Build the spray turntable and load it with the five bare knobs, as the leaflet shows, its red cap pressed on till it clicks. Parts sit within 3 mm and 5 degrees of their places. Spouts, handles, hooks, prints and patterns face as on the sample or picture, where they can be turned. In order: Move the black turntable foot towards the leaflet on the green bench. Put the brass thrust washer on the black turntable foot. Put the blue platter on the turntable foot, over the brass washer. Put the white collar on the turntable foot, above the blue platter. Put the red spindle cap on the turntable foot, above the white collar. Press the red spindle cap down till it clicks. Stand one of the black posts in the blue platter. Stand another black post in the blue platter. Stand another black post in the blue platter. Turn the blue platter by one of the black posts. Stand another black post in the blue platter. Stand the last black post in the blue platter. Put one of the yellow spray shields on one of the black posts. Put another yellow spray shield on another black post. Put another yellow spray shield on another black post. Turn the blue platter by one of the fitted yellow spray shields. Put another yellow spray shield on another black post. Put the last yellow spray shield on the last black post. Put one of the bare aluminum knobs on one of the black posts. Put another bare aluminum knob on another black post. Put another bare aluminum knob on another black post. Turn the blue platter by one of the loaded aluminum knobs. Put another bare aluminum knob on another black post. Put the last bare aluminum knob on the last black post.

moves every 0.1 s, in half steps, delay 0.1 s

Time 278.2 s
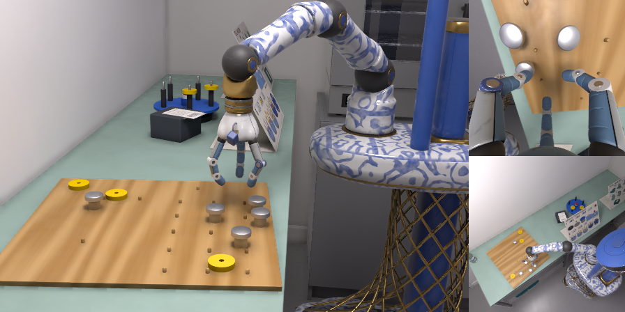C518 R507606547500600501420500560056t500464647i532518647m469518647e558525608

B500533500
B500537500
B500540499
B500542499
B500543500
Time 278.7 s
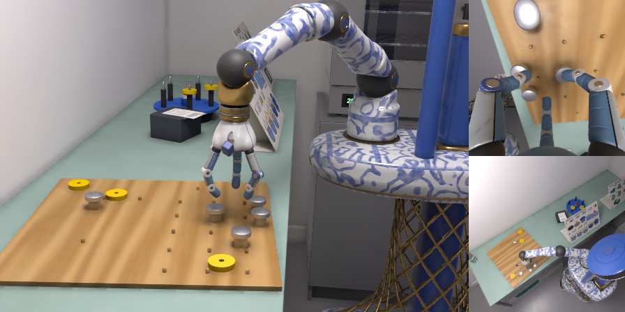C518 R505606529500600501420500560056t500464647i532518647m469518647e556524589

B500543500
B500543500
B500542500
B500540500
B500536500
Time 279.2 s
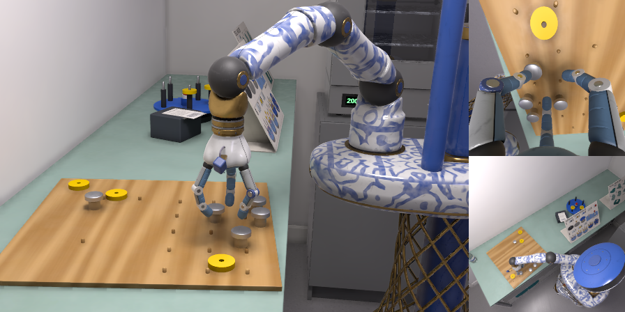C518 R501606503500600501420500560056t500464647i532518647m469518647e552525561

B500532500
B500528499
B500523499
B500517500
B500511500
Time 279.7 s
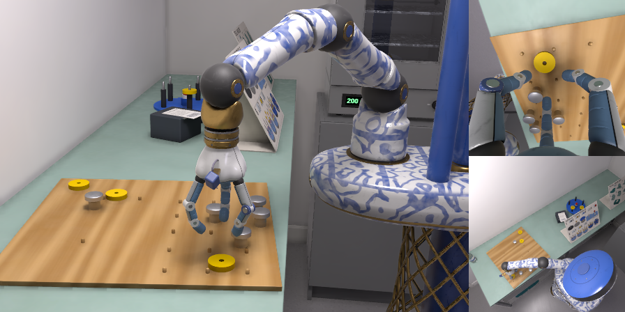C518 R499606488500600501420500560056t500464647i532518647m469518647e551525548

hold
hold
hold
hold
hold
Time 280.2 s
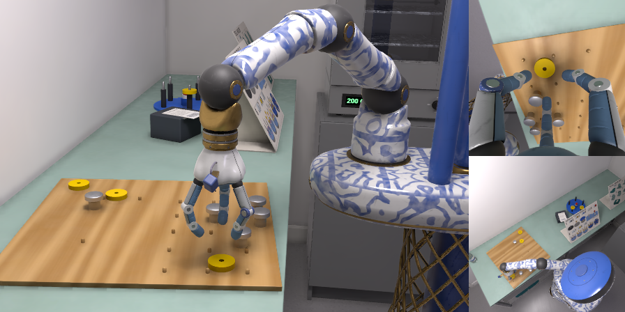C518 R499606486500600501420500560056t500464647i532518647m469518647e550525546

R504516499
R508534500
R506540499
R502534498
R500520500498500502500
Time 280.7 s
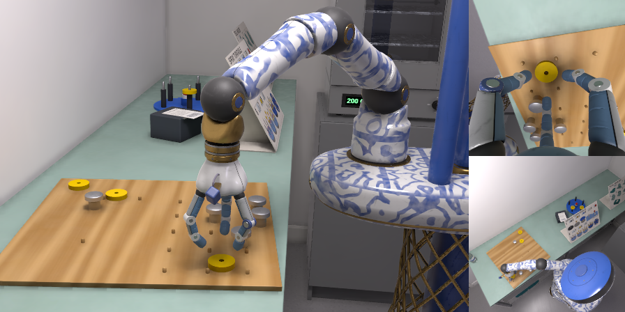C518 R500612486500600501420500560056t500464647i532518647m469518647e550526545

R500508500
hold
hold
hold
hold
R500518498
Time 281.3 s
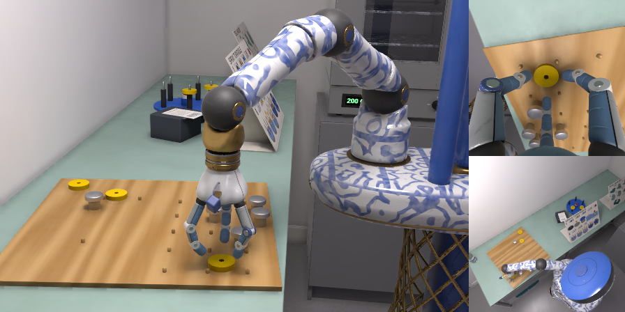C518 R500615485500600500420500560056t500464647i532518647m469518647e550526545

R501536496500498498500
R500536498
R500524500500500500500
R502512500
R502506500
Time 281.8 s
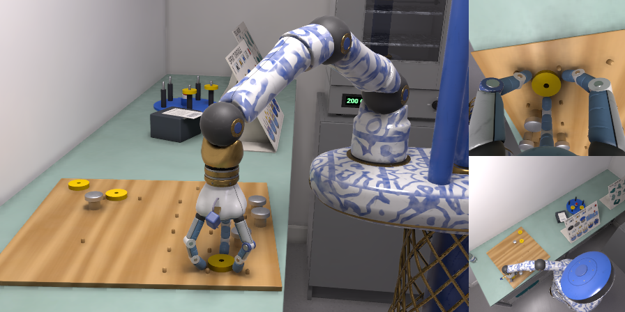C518 R500622485500600500420500560056t500464647i532518647m469518647e549530543

Rm499500500
hold
Ri499500500
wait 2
R500502500t500505500i496498500m503498500
R500500500
Rt500505500
Rt500505500i496498500m504498500
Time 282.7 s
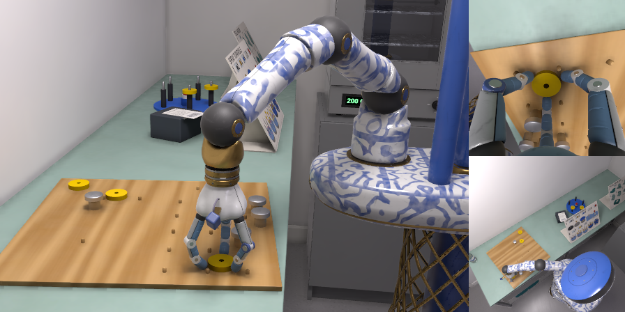C518 R500622485500600500420500560050t500468647i529517646m470517646e549530543

Rt500505500i496498500
Rt500505500m503498500
Rt500501500i501500500m503498500
Rt500503499i497498499m503498499
Rt500506498i492495498m507496498
R500496500t500508497i490494497m509495497
R500490500t500508497i490494497
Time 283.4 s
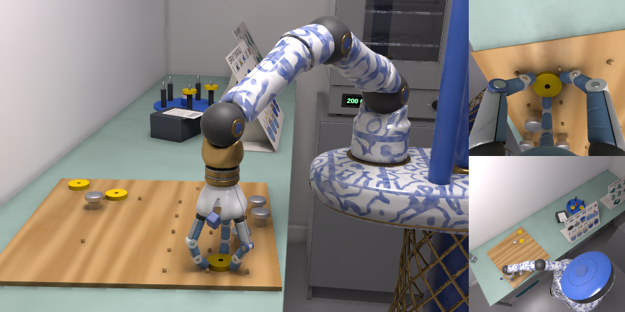C518 R500622485500600500420500560044t500472647i527516646m473516646e549530543

R500482500i491495497m509495497
R500474502
R498456508m509494497
R496438520
R489442553
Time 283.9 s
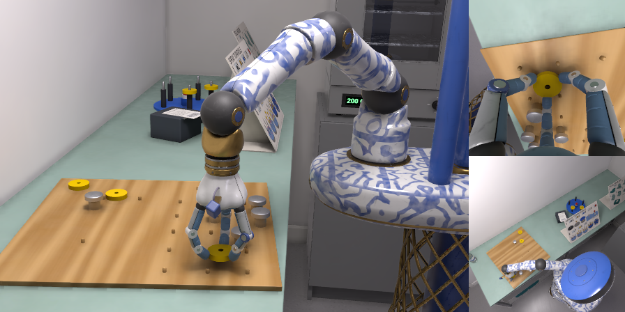C518 R500616485500600500420500560042t500473646i526515646m473516646e550527545

R479458586
R476470601
R475478605
R475480605
R475480605
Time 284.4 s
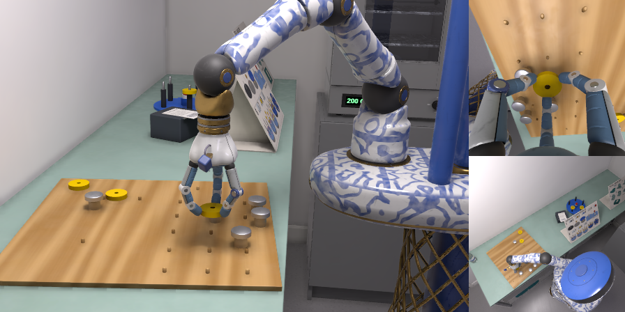C518 R494604510500600500420500560042t500473646i526515646m473515646e551509562

R477480606
R476480603502500500500
R476480603
R475482605
R475482605
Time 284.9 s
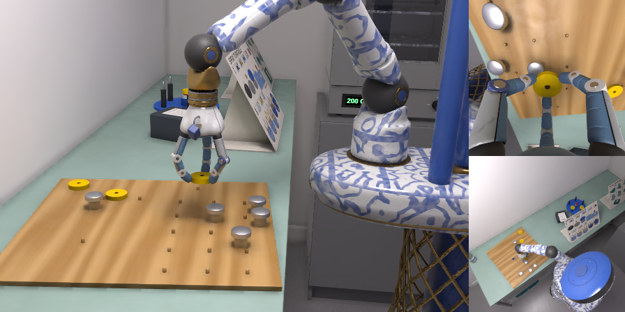C518 R488599536500600500420500560042t500473646i526515646m473515646e552502573

R475480605
R476480603
R476482603
R475480605
R475480605
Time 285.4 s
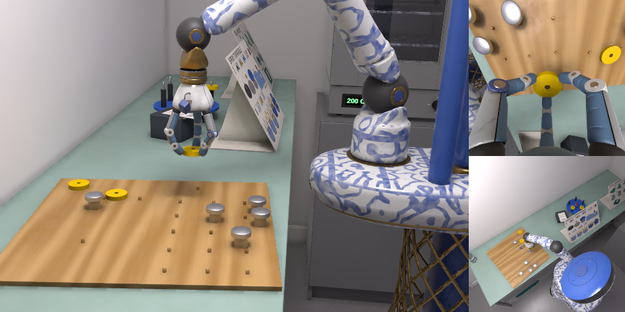C518 R480593568500600500420500560042t500473646i526515646m473515646e552497588

R475480605m510495497
R476482603
R476482603
R475480605
R477480606
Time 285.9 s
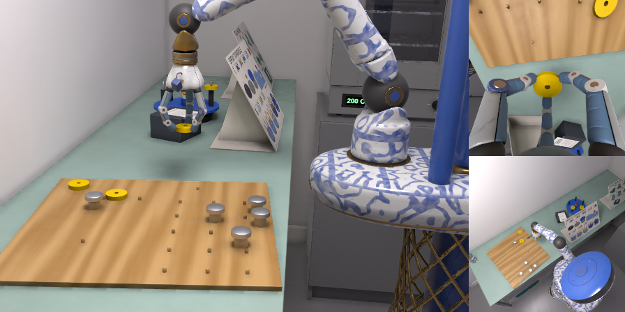C518 R474589594501600500420501560042t500473646i526515646m474516646e550497596

R478482604
R476482603502500502500
R475482605
R475480605
R476480603
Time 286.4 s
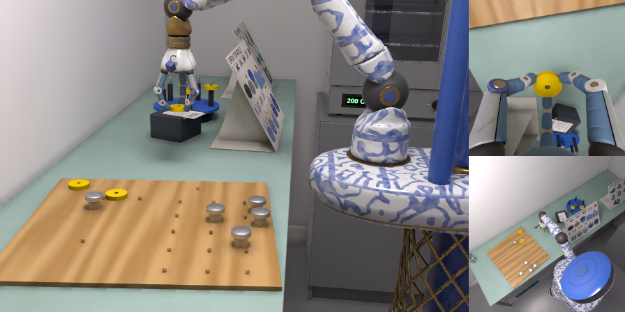C518 R467583623500600500420500560042t500473646i526515646m474516646e544501606

R476482603
R478482604
R476482603
R477482597
R481486580
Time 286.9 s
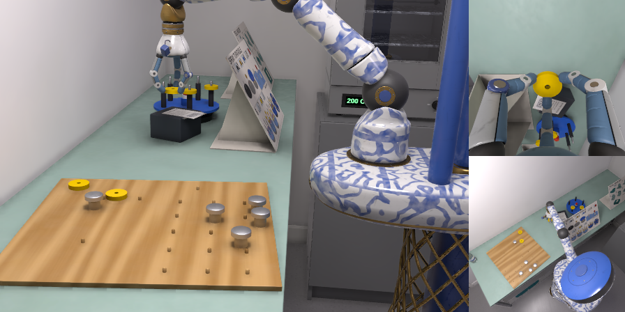C518 R460578652500600500420500560042t500473646i526515646m474516646e535512621

R486490556
R494496527
R498500508
hold
hold
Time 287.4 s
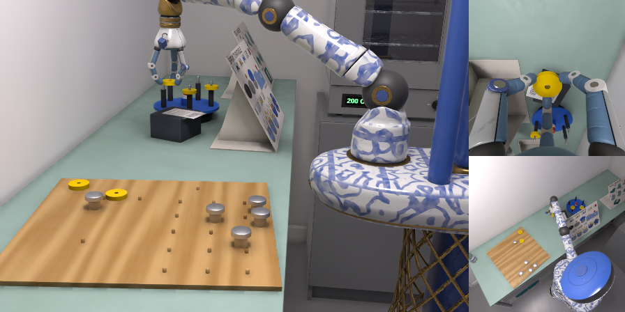C518 R457576665500600500420500560042t500473646i526515646m474516646e529524630

hold
B500497500
B500491500
B500483500
B500477500
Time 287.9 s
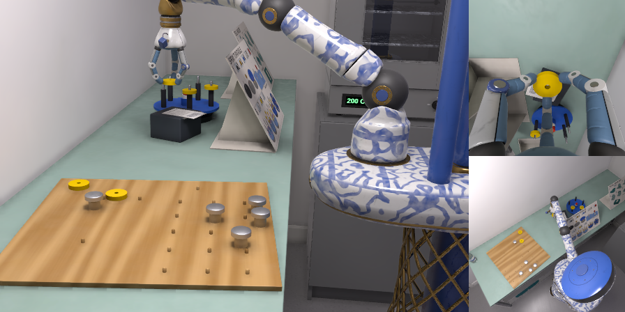C518 R457576669500600500420500560042t500473646i526515646m474516646e530524634

B500471500
B500466500
B500461500
B500456500
B500452500
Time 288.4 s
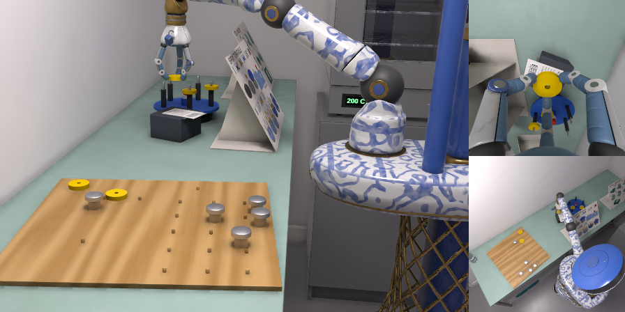C518 R459576686500600500420500560042t500473646i526515646m474516646e532523648

B500449500
B500446500
Rt500506499i490495497 B500443501
B501442501
B501442500
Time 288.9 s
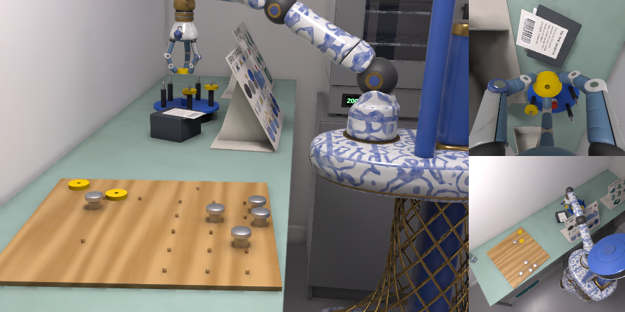C518 R463576715500600500420500560042t500473647i526515646m474516646e535524677

B500442499
B500443500
B500445500
B500448500
B500451500
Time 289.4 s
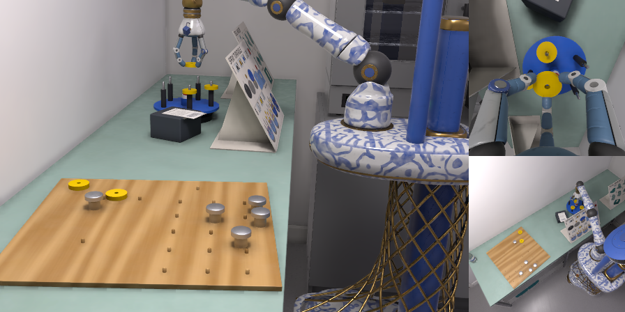C518 R467576747500600500420500560042t500473647i526515646m473515646e539524709

B500455500
B500460500
B500465500
B500470501
B500476501
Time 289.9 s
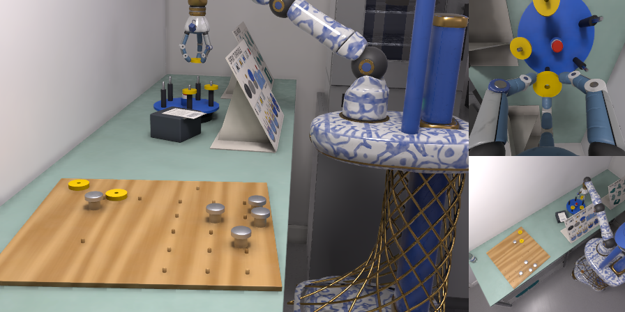C518 R470576771500600500420500560042t500473647i526515646m473515646e542524735

B500482500
B500489499
B500495500
hold
hold
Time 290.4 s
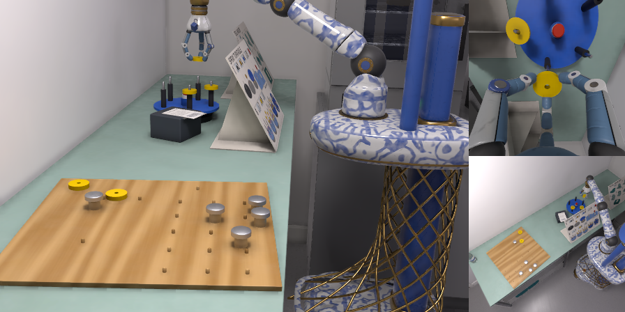C518 R470576776500600500420500560042t500473647i526515646m473515646e543524741

hold
hold
R500524502
R497548503
R498550502
R500538500
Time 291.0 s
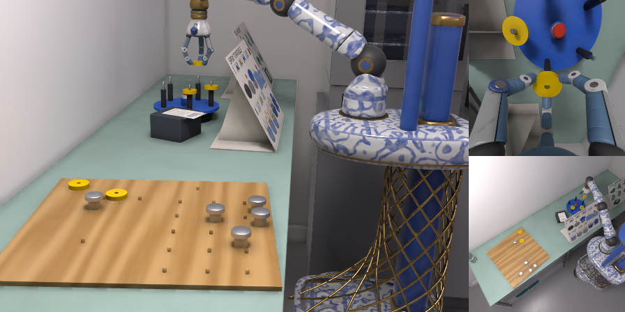C518 R470581776500600500420500560042t500473647i526515646m473515646e543524741

R502520500
R500510500
hold
hold
Rt500507497i492495497
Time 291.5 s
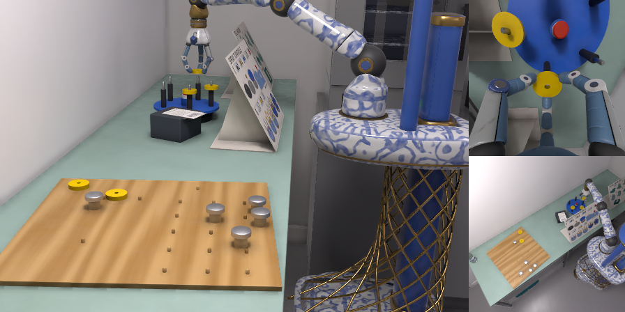C518 R470587776500600500420500560042t500473647i526515646m473515646e543523740

hold
hold
R502504502
R502510502
R502512502
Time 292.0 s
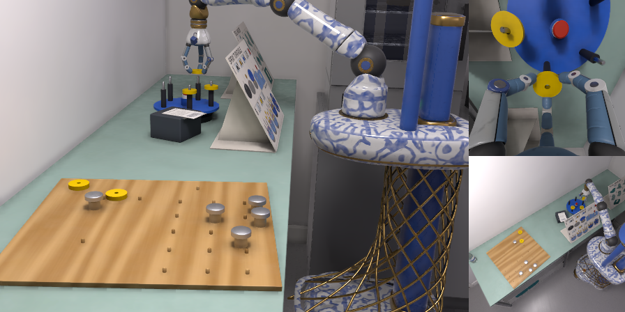C518 R470588776500600500420500560042t500473646i526515646m474516646e543523740

R500514500
R500516500
R500514500
R500508500
hold
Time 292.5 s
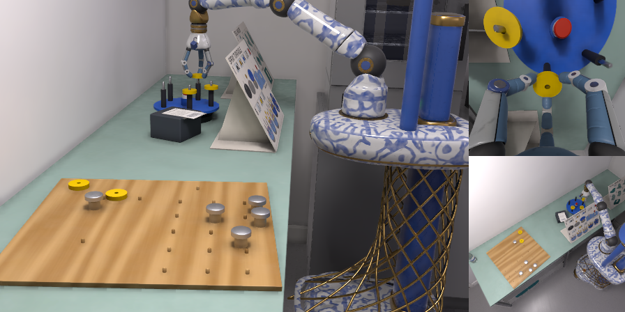C518 R470592777500600500420500560042t500473646i526515646m474516646e543524740

R500500500
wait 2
R500514500
R500526500
R500524498
R502518498
